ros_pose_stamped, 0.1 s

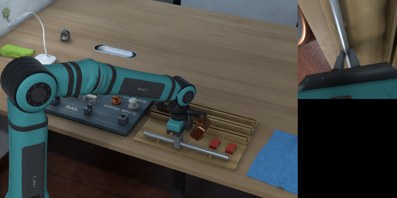R 522 -365 777, 0 0 -100, 99 -16 0, 18. Camera -801 -661 1935, 78 24 -58, 28 -96 -2
pose: {position: {x: 0.5216, y: -0.3650, z: 0.7768}, orientation: {x: 0.762, y: 0.647, z: -0.002, w: 0.000}}
gripper: {position: 0.0181}

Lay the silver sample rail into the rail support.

pose: {position: {x: 0.5219, y: -0.3637, z: 0.7943}, orientation: {x: 0.762, y: 0.647, z: -0.002, w: 0.001}}
gripper: {position: 0.0002}
